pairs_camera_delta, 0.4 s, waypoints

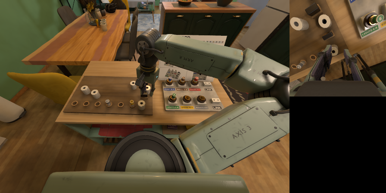R 14 -26 514, 1 60 80, 87 39 -30, 36. Base. Head 1 53. Camera 536, 0 -60 -80

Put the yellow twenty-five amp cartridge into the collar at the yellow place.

position x=-80 y=+24 z=+14 rotation rx=+0.0 ry=+6.8 rz=+9.9 | base forward=+0 left=+0 turn_left=+0.0
